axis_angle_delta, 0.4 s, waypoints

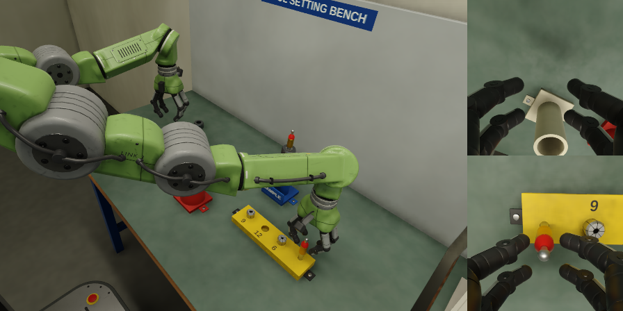R 570 -492 80, 0 0 -100, 0 100 0, 29, tips 19 -22 147, 18 23 147, -18 23 147, -18 -22 146. L 600 123 160, -1 0 -100, 40 -91 0, 43, tips 18 29 147, 18 -29 146, -18 -29 147, -18 29 146. Base. Camera 89 -655 712, 58 53 -62, 70 -71 5

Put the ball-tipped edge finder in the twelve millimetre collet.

right position: 0.0 0.0 0.0; rotation: -0.79 -0.55 0.29 0.1; gripper: 1.7; thumb: 0.0 0.8 -0.1; index: 0.0 -0.9 -0.2; middle: 0.0 -0.9 -0.2; ring: 0.0 0.9 -0.2
left position: 0.0 0.0 0.0; gripper: 4.2; thumb: 0.0 0.0 0.0; index: 0.0 -0.1 0.0; middle: 0.0 0.0 0.0; ring: 0.0 0.1 0.0
